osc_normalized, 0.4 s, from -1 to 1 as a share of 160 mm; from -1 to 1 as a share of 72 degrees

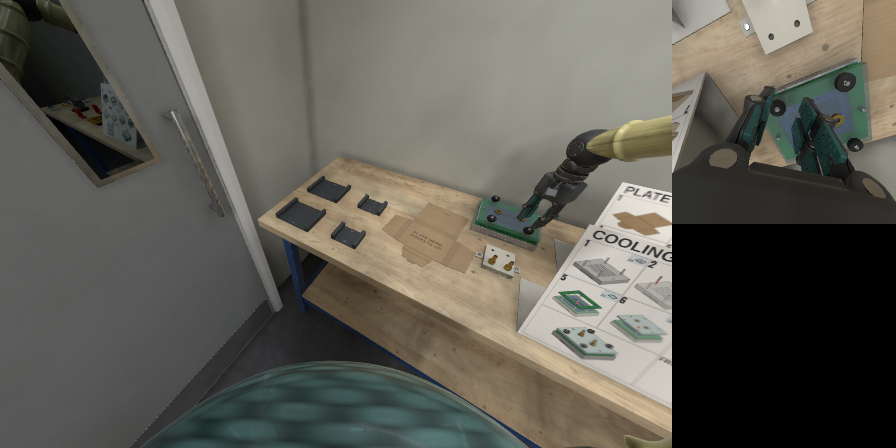R 672 -598 121, 1 -1 -100, 94 35 1, 35. Base. Camera 132 2 598, 72 3 -70, 4 -100 0

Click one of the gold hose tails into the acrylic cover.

[-0.466, 0.346, -0.014, 0.000, 0.000, 0.337, 0.38, 0.000, 0.000, 0.000]
